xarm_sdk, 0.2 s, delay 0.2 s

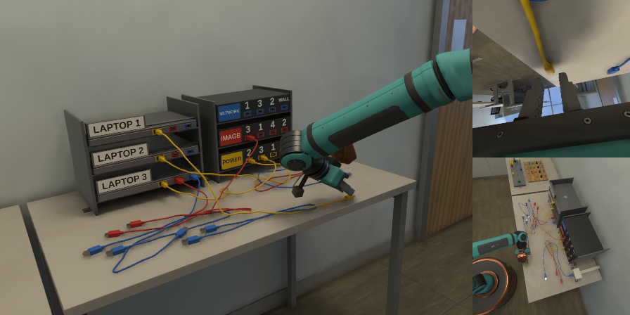R 528 107 35, 7 -76 -65, 100 10 0, 24. Camera -329 789 471, 88 -37 -30, -40 -92 -5
arm.set_servo_cartesian([527.6, 106.7, 34.6, -179.8, 49.7, 95.7])
arm.set_gripper_position(184)

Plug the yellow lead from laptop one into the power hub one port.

arm.set_servo_cartesian([527.3, 101.3, 17.1, -179.9, 49.7, 95.6])
arm.set_gripper_position(0)
